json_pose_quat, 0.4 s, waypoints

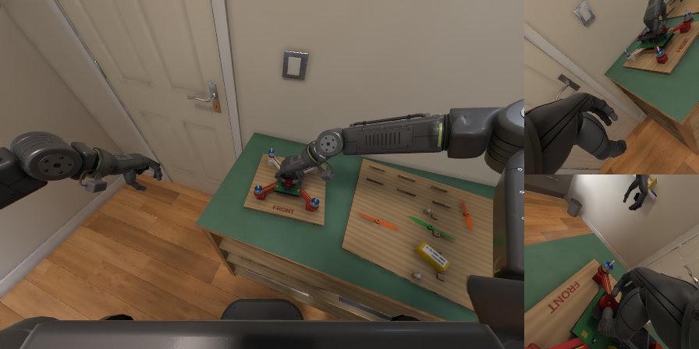R 486 -88 96, 0 -2 -100, 19 98 -2, 11, tips 15 23 90, 15 55 91, 5 37 56, -8 34 51, -18 33 46. L 427 316 173, 0 0 -100, -87 50 0, 32, tips 13 -17 104, 20 -62 105, 5 -62 105, -8 -34 55, -18 -32 50. Base. Head 0 50. Camera 128 1 562, 64 0 -77, 0 -100 0
{"right": {"position": [0.486, -0.088, 0.096], "rotation": [0.003, 0.097, 0.995, -0.012], "gripper": 0.011, "thumb": [0.015, 0.023, 0.090], "index": [0.015, 0.055, 0.091], "middle": [0.005, 0.037, 0.056], "ring": [-0.008, 0.034, 0.051], "little": [-0.018, 0.033, 0.046]}, "left": {"position": [0.427, 0.316, 0.173], "rotation": [0.002, -0.502, 0.865, 0.000], "gripper": 0.032, "thumb": [0.013, -0.017, 0.104], "index": [0.020, -0.062, 0.105], "middle": [0.005, -0.062, 0.105], "ring": [-0.008, -0.034, 0.055], "little": [-0.018, -0.032, 0.050]}, "base": [0.000, 0.000, 0.000], "head": [0.002, 0.871]}

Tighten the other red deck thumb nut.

{"right": {"position": [0.486, -0.090, 0.094], "rotation": [-0.001, 0.288, 0.958, -0.005], "gripper": 0.000, "thumb": [0.015, 0.037, 0.084], "index": [0.017, 0.040, 0.084], "middle": [0.005, 0.037, 0.054], "ring": [-0.008, 0.034, 0.049], "little": [-0.018, 0.033, 0.044]}, "left": {"position": [0.429, 0.317, 0.172], "index": [0.020, -0.061, 0.105], "ring": [-0.009, -0.034, 0.055], "little": [-0.018, -0.032, 0.049]}}
